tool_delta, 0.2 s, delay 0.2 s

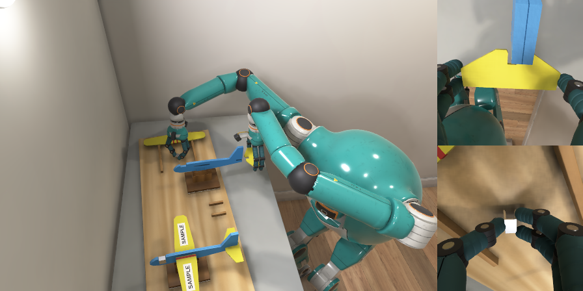R -170 987 963, -6 98 -16, 95 1 -31, 9, tips 0 -13 145, 12 13 146, -12 13 146. L 143 900 871, 1 100 0, -21 0 98, 106, tips 0 62 145, 12 -60 147, -12 -61 147. Base. Camera 1022, 0 70 72, 100 -1 0

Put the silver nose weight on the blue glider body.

R498500491500500500491t500510496i500492497m500492497 L500500500500500500497t500498500i500502500m500501500 B500500500
